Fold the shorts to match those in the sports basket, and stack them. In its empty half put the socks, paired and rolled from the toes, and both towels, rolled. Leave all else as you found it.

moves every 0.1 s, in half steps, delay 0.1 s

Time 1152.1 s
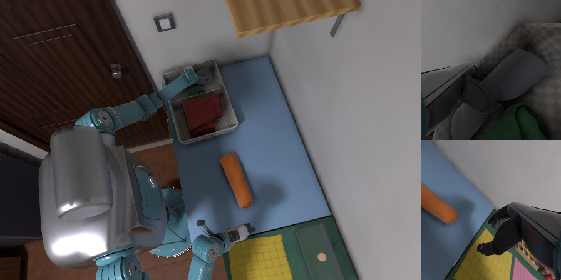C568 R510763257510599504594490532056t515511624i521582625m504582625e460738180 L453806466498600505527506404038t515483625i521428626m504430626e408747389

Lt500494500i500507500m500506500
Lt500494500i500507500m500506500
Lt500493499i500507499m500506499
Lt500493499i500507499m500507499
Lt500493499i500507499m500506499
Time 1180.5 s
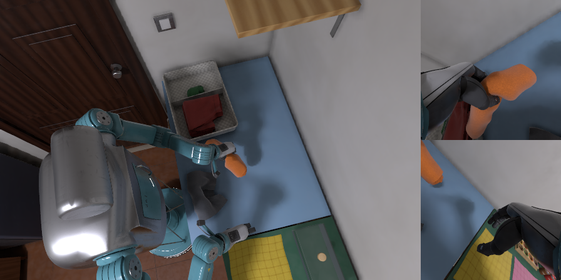C568 R510763257510599504594490532056t515511624i521582625m504582625e460738180 L499769340500600500423500436014t514469624i521439625m504441625e425755358

L473488557502480501500t502493498i500503499
L473490558502480501500t502494499i500502499m501504499
L472490560500480500500t502495499
L474490561500480500500i500502500m500503499
L474490561502482501500e477512499
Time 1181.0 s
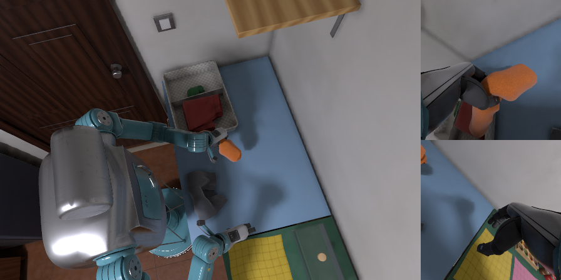C568 R510763257510599504594490532056t515511624i521582625m504582625e460738180 L492766355500600501436501423015t513470624i521438625m504441626e420756364

L472490562502482501500e474518477
L469494564502480501500t502495499e474518475
L470494566502480501500t502496499i500502499e481512488
L473494565502480501500i500501499e485508495
L475492565503480499500t502497500i500501500e487506502
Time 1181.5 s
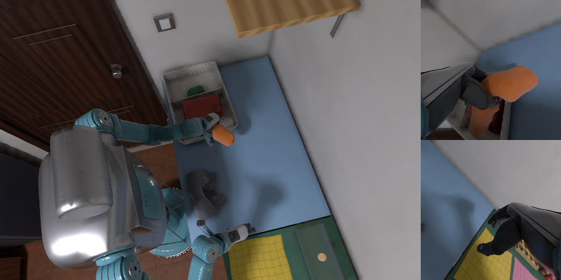C568 R510763257510599504594490532056t515511624i521582625m504582625e460738180 L484764372500600501450501413016t513470624i521438625m504441626e414759360

L472494567503480499500t502496499e487504508
L472494569502480501500t502494499i499503499e487500515
L472494567502480501500e490498518
L474496567502480501500t502495499i500502499
L474498567502480501500
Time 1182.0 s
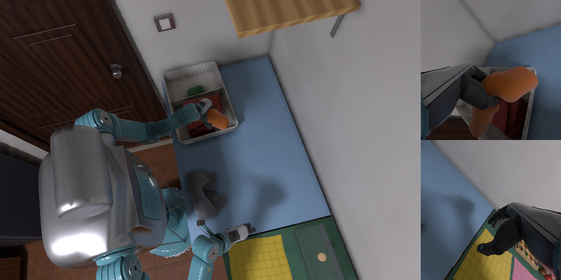C568 R510763257510599504594490532056t515511624i521582625m504582625e460738180 L477762388500600502465502406016t513470624i521439625m504441626e411759363

L474498567502482501500
L475498565503482499500t502495499
L477498566501480498500
L477498566500480500500
L479498567502482501500
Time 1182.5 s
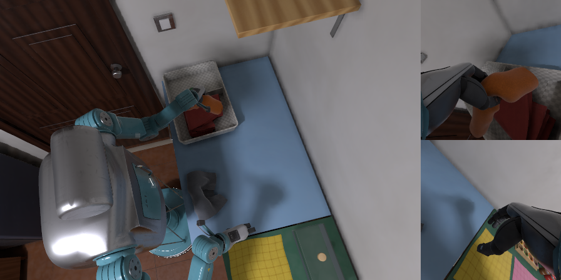C568 R510763257510599504594490532056t515511624i521582625m504582625e460738180 L470762408500600503483503401016t513470624i521438625m504441626e409758370

L479500567502484501500
L478502569502484501500e491490529
L478504569503484499500e488488530
L477504570504484499500
L477506570504484501500
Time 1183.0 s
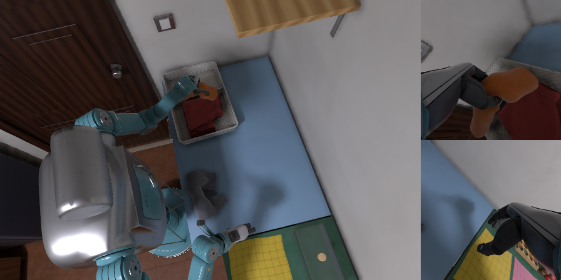C568 R510763257510599504594490532056t515511624i521582625m504582625e460738180 L465763424500600504496504400016t513470624i521438625m504441625e407756375

L478508569502484501500
L478510569503484499500
L478512569503484499500
L479514567502484501500
L480514563502486501500
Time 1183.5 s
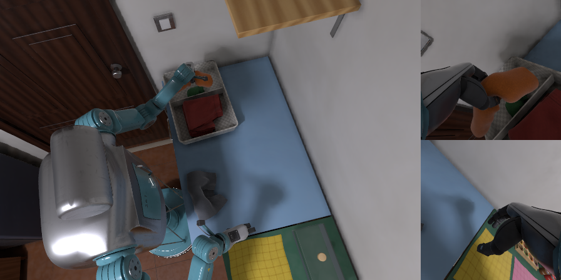C568 R510763257510599504594490532056t515511624i521582625m504582625e460738180 L458766444499600505512505401016t513470624i521438625m504441625e406752382

L481516559502486501500
L480518555504484499500
L482522551504486499500
L485536546504488501500
L487546542502490501500
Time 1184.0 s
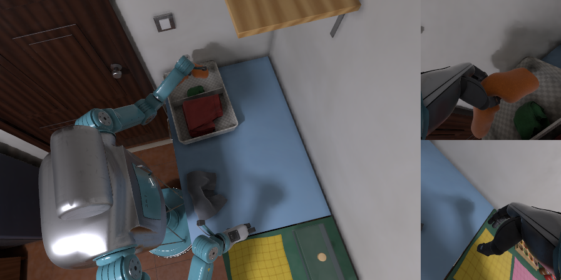C568 R510763257510599504594490532056t515511624i521582625m504582625e460738180 L453771457498600507523507403016t513470624i521438625m504441625e407750386

L490544532502494501500
L493534523503496499500
L497520510
hold
L500500500502500501500
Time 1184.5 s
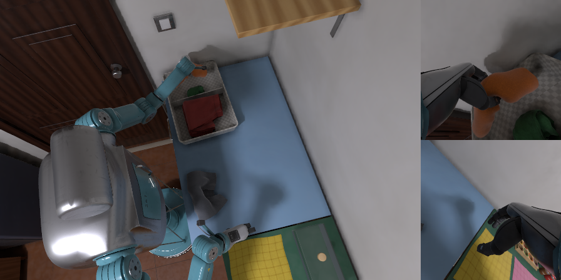C568 R510763257510599504594490532056t515511624i521582625m504582625e460738180 L452780463498600508528508404016t513470624i521438625m504441625e407749387

hold
hold
hold
hold
hold
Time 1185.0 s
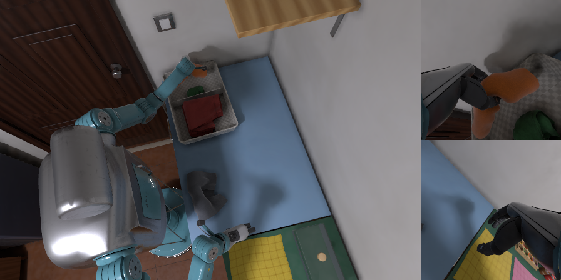C568 R510763257510599504594490532056t515511624i521582625m504582625e460738180 L451779464497600509528509404016t513470624i521438625m504441625e407749387

hold
hold
hold
hold
hold
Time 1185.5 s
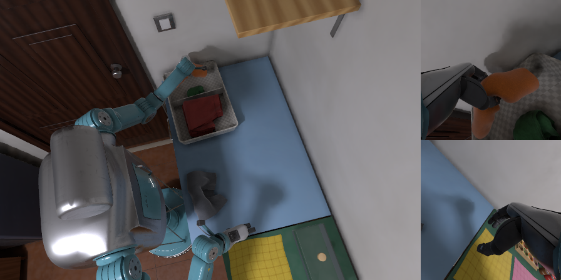C568 R510763257510599504594490532056t515511624i521582625m504582625e460738180 L451779463497600509528509404016t513470624i521438625m504441625e407749387

hold
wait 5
L499506502
L499510504
L498518506502498501500
L498522508504498501500
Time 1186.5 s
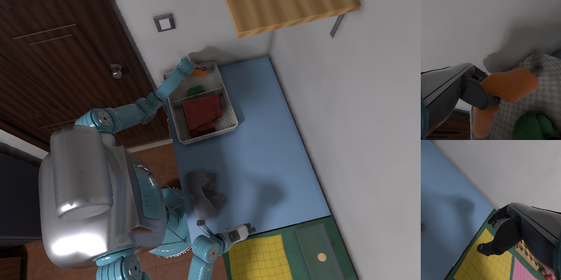C568 R510763257510599504594490532056t515511624i521582625m504582625e460738180 L451781464497600509528509404016t513470624i521438625m504441625e407749386

L498524508504500501500
L498526508504500501500
L498526508
L498526506502500501500
L498524506502500501500
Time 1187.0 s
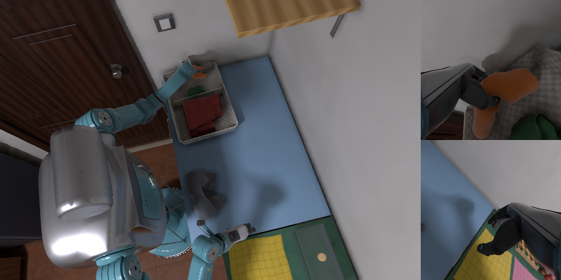C568 R510763257510599504594490532056t515511624i521582625m504582625e460738180 L451788466496599511528512405016t513470624i521438625m504441625e406749386

L499526504
L499526504503500499500
L499526504
L499520504502500501500
L499514502
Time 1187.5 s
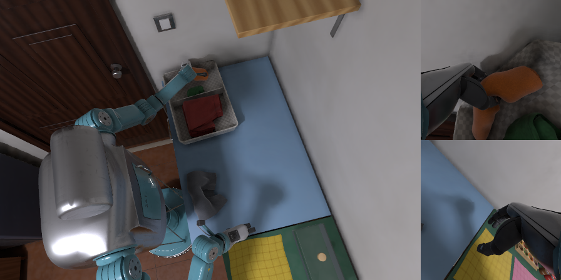C568 R510763257510599504594490532056t515511624i521582625m504582625e460738180 L450794467496599513528513405016t513470624i521438625m504441625e406750385

L499506502502500501500
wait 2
L500500500
Lt502494499
L500502500
L500506500
L500510500t502495499
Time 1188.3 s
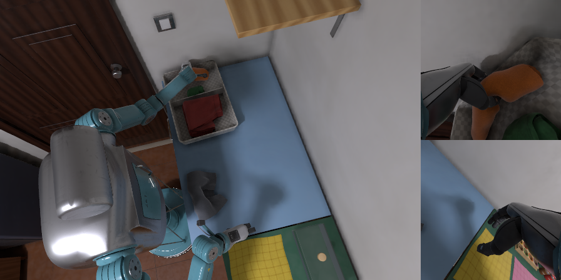C568 R510763257510599504594490532056t515511624i521582625m504582625e460738180 L450796468496599514528514405015t513470624i521438625m504441625e407750385

L500512500
L500512500t502496499
L500512500
L500512500
L500512500
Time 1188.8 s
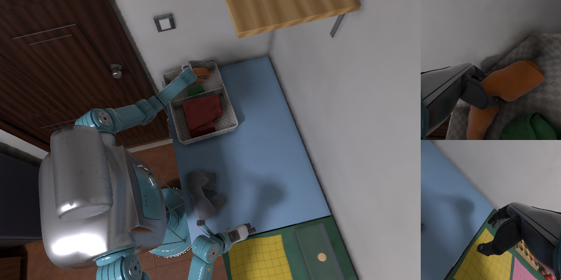C568 R510763257510599504594490532056t515511624i521582625m504582625e460738180 L450799468496599514528514405015t514470624i521438625m504441625e407750385

L500512500t502495499
L500512500
L500512500
L500512500
L502512501
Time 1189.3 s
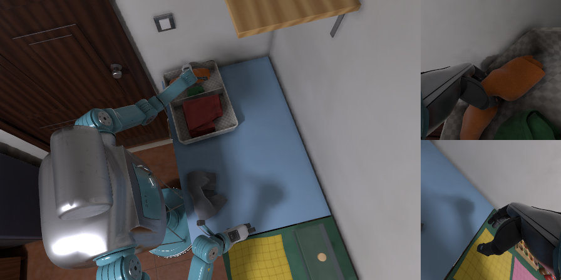C568 R510763257510599504594490532056t515511624i521582625m504582625e460738180 L450802468496599514528514405016t514470624i521438625m504441625e408750385

L502512501
L499510502
L499508502t502494499
Li499503499m501503499
hold
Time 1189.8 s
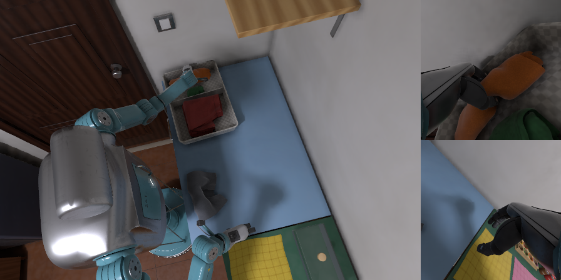C568 R510763257510599504594490532056t515511624i521582625m504582625e460738180 L450805468496599514528514405015t514470624i521438625m504441625e408749385

hold
L501502498t501496499i500502500
L501502496t501502500i500495501m500495500
L502502494t501512501i500486501m499485501
L502500494t500517500i500483500m500480500
L502500494t500516500i500486500m500484500
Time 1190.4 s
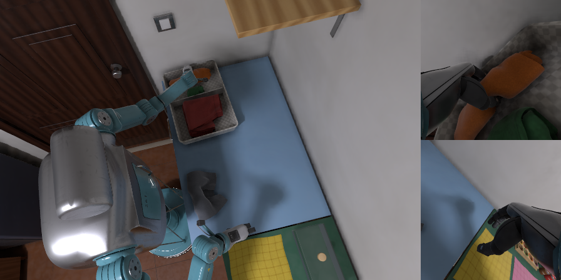C568 R510763257510599504594490532056t515511624i521582625m504582625e460738180 L450805467496599514528514405029t515475625i521430626m504432626e408750385

L502498494t500509499m500491499
Lt500503500
L501498496m500498500
L501500496m500498500
L502500494m500499500
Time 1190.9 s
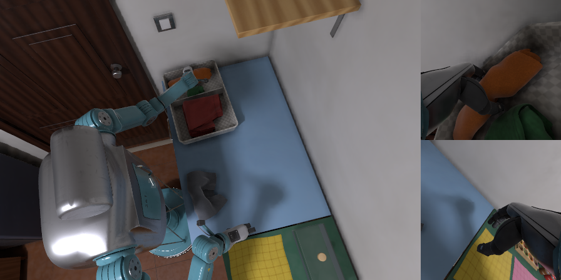C568 R510763257510599504594490532056t515511624i521582625m504582625e460738180 L451805466496599514528514405053t515487624i521419626m504419625e408750384

Lm500501500
L501500496
L502498494
L502498494
hold
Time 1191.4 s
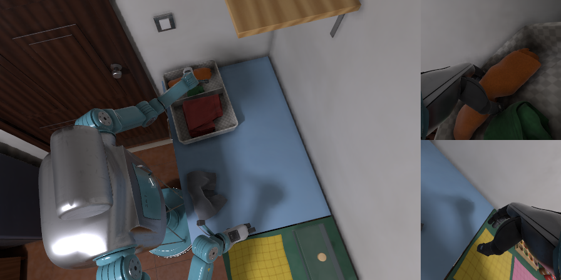C568 R510763257510599504594490532056t515511624i521582625m504582625e460738180 L451804465496599514528514405052t515487625i521419626m504420625e408751383

hold
hold
L500494500t500504500i500496500m500496500
L501486498499500497500
L501478498e487500506
L500472500e489500507
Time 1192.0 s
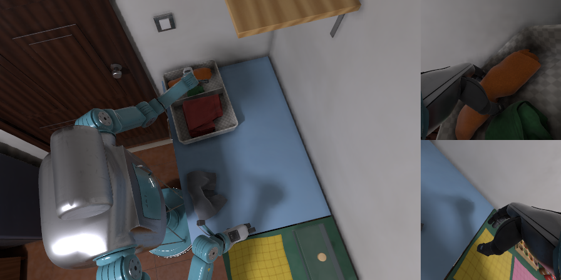C568 R510763257510599504594490532056t515511624i521582625m504582625e460738180 L452802464497599513528514405059t515490625i521416626m504416625e407751383

L500466500
L501468498
L501468498500502500500
L501468498
L501468498
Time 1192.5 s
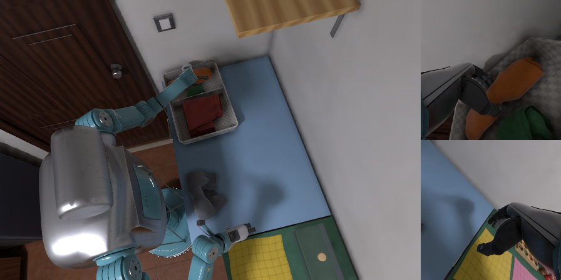C568 R510763257510599504594490532056t515511624i521582625m504582625e460738180 L452795464497599513527514405060t515491625i521416626m504416625e405751384

L501468498
L501468496
L501468496
L501468496
L501468496
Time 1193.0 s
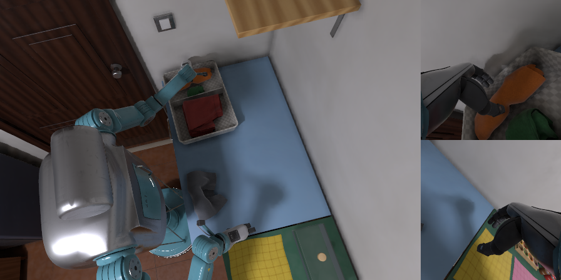C568 R510763257510599504594490532056t515511624i521582625m504582625e460738180 L452786463497599513527514405060t515491625i521416626m504416625e405751384

L502468494
L502470494
L501474496
L501482496
L501490498
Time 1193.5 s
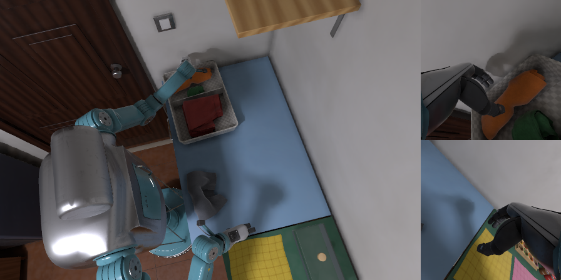C568 R510763257510599504594490532056t515511624i521582625m504582625e460738180 L452778462497599513527514405060t515491625i521416626m504416625e406750385

L500498500499502502500
L500500500
L500500500500500500500
hold
R499500502t500506500i500495500m500495500 L503496490500502500500t500495500i500504500m500505500
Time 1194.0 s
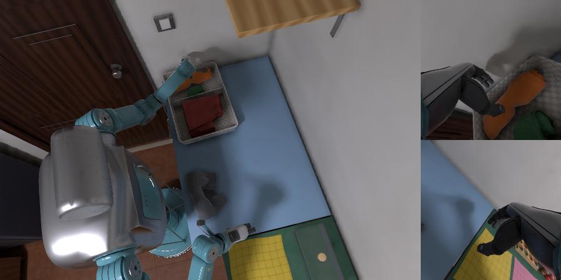C568 R510763257510599504594490532056t515511624i521582625m504582625e460738180 L452777462497599513526514405060t515491625i521416626m504416625e406750385

R499502504500498500500 L509488473498508499500
R496504507499496502500i500495500m500495500 L515480452498512499500m500505500
R494504511499496502500t500506500i500497500 L519472433498518499500t500496500i500505500m500504500
R494504513499496502500t500501500i500499500 L524466419498522499500t500499500i500501500m500501500e486516479
R494506513499494502500 L523466415496522501500t501490499i500507499m500504499e488514479
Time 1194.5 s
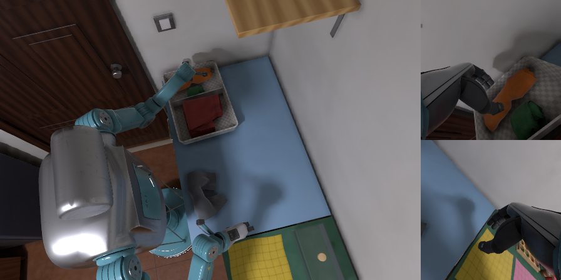C568 R509764259509600503594491534044t515518625i521577625m504577625e460739181 L455773453498599513518513403050t515486625i521420626m504421625e404753382

R491506514 L521470414496522501500t500500499i500502500m500501500e494514479
R493506515500496500500 L521474414496522501500t501492499i500507499m500504499e498514479
R493506515500494500500 L522478417496522501500t500502500i500499500m500500501
R491508514499494502500 L522482419496522501500
R491508514499494502500 L520486418497522501500
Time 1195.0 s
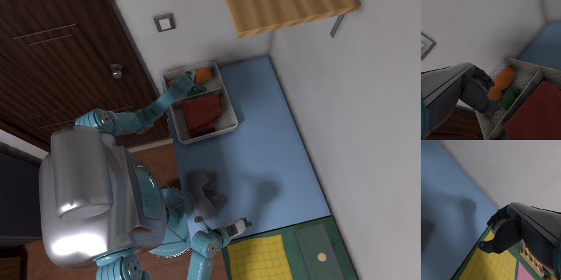C568 R507766263508600503592492539044t515518625i521576625m504577625e461741184 L462765428501599510496510401040t516480624i521426625m504425625e402758375

R491508514499496502500 L520492418497524501500
R491508514499494502500 L517496419496526501500m500500499
R491508514499494502500 L517500419496530501500
R491508514499494502500 L517502421496532501500e488508484
R491508514499494502500 L515504421497534503500
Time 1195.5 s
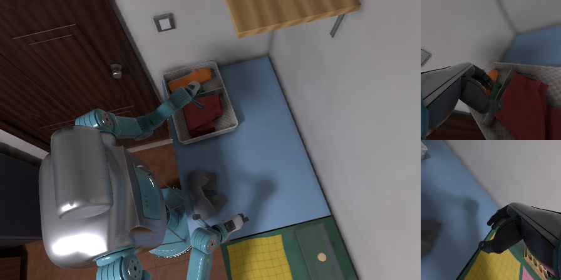C568 R504768266506600503590493543044t515518625i521576625m504577625e461743187 L467763407502600508472508404043t515482624i521424625m504424625e401761369

R491508516500494500500 L513506420497534503500
R489510515500494500500 L513508420495534503500
R489510513500494500500 L512508422496534501500
R489510513499494502500 L510508421497532501500
R489510515499494502500 L509510421497532503500
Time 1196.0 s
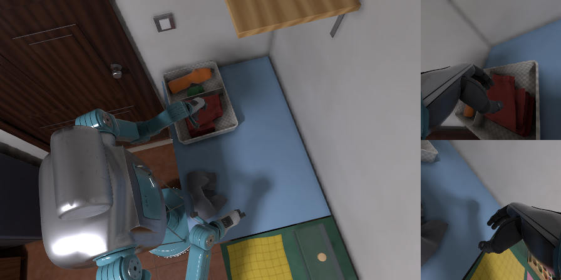C568 R502770270505600503588494548044t515518625i521576625m504577625e461744188 L470765388502600505447505415043t515482624i521424625m504424625e398762364

R491510516499494502500 L510510423495534503500
R491512516499494502500 L510512423496534501500
R488512517498492499500 L507512425497534501500e490504491
R488512517500492500500 L507514425497534501500e494502494
R488512519499494502500 L506514428497534503500
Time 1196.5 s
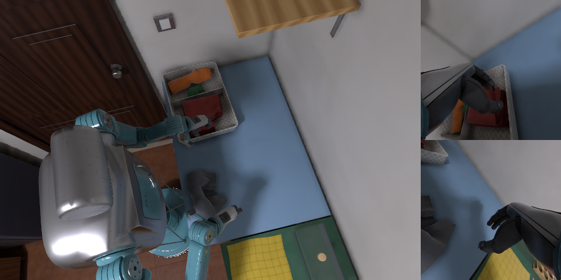C568 R499773274504600502584496554044t515518625i521576625m504577625e461747191 L473768365501600502422502438043t515482624i521424625m504424625e396764360

R487514521499494502500 L507516427495534503500
R487514521499494502500 L506516428496532501500e496502494
R484516522499492502500 L506518428498532499500e495498503
R483516526499490502500 L504522428500534500500e496500501
R482518530499490502500 L503528425498534499500e494502494
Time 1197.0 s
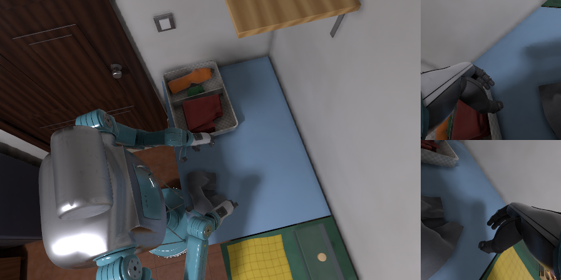C568 R495777280502600501581497559044t515518625i521576625m504577625e461749196 L475772346500600500407500464043t515482624i521424625m504424625e395764358

R482520530497490501500 L501534425498534499500
R482524530497490501500 L501538431498534499500
R482528530499490502500 L502542440500534500500
R485536529499490502500 L503550451500532500500
R490548526499490502500 L506560462498528499500
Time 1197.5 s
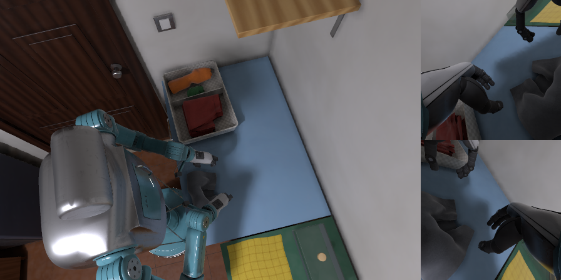C568 R490783288501600500575499566044t515518625i521576625m504577625e460753202 L476782328500600500400500494043t515482624i521424625m504424625e393765357

R491556520500490500500 L506562475498522499500
R493554515500492500500e491504501 L505556485498514499500
R498540508500494500500 L502540492500508500500
R499520504 L501518496
R500506500 L500504500
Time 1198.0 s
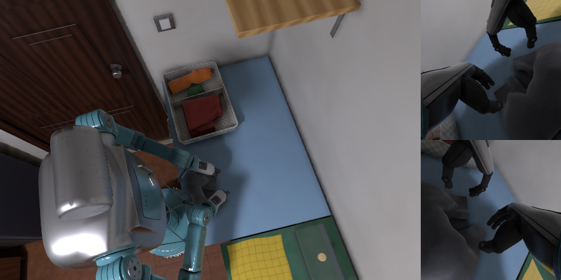C568 R489795292500600499570500571044t515518625i521576625m504576625e458754203 L477795323500600500400500509043t515482624i521424625m504424625e391765359

hold
hold
R500506500 L502506501
R502514501503500499500 L503514499t500496500i500503500m500501500
R501522503 L503524499499500497500t500499500i500502500
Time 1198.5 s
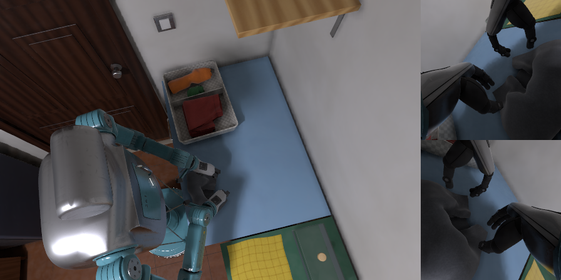C568 R489797292500600500570500571044t515518625i521576625m504576625e458754203 L477797323500600500400500509043t515482624i521424625m504424625e390765359

R502528501 L504528499t500496500i500502500
R501532503 L504532499t500501500i501500500
R501532503503500499500 L504532499
R500526500 L503526499501500498500i500499500
R500518500 L503518499
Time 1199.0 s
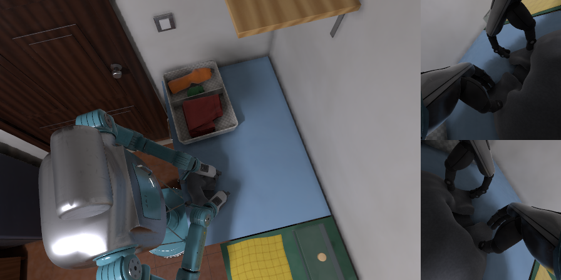C568 R489804292501600501570498571044t515518625i521576625m504576625e455755203 L478804322501600499400501509040t515481624i522426625m504425625e389765358

L500510500
R500504500 L500504500
hold
R500500500
hold
R500500500 L500502500
R500504500 L500504500
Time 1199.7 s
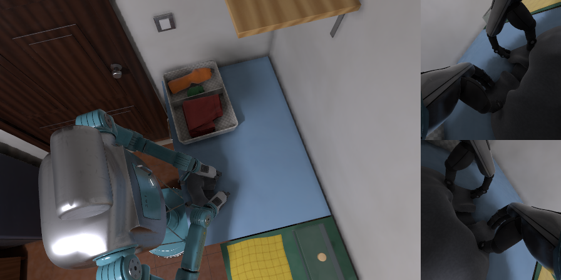C568 R489806292501600502570498571044t515518625i521576625m504576625e455756203 L478806322501600500400501509041t515481624i521425625m504425625e389765358

R500506500
R500506500 L500504500t500501501
R500504500 L500504500
R500504500 L500504500
R500504500
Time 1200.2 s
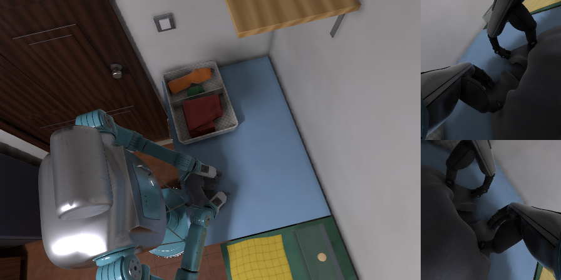C568 R489807292501600502570498571044t515517625i521576625m504576625e454756203 L478806322501600500400501509041t515481625i521425625m504425625e389765358

R500504500 L500506500
hold
R500504500
hold
Rt501500500
Lt500500499
Rt501502500i500497500m500497500 Lt500496499i500502500m500502500
R502506501t500505500i500495500m500495500 Lt500494499i500505500m500504500
R503506503i500495500m500495500 L502504501t500496500
Ri500495500m500495500 L504504501t500497500i500505500m500504500
R502506501t501505500i500495500m500495500 Lt500497500i500505500m500504500
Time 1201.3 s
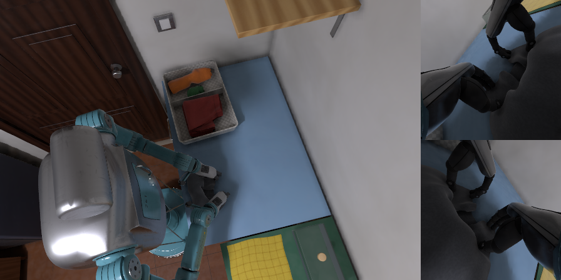C568 R489807293501600502570498571037t514520625i521572625m504572625e454756204 L479807322501600500400501509033t515477624i521429625m504428625e389765358

R502506501t501505500i500495500m500495500 L504504499i500505500m500504500
R504506501t501505500i500495500m500495500 L504504499t500497500i500505500m500504500
R504506501t500506500i500495500m500495500 L504504499t500497500i500505500m500504500
R504506501t500506500i500495500m500495500 Lt500496500i500505500m500504500
Rt500506500i500495500m500495500 L502506501t500496500i500505500m500504500
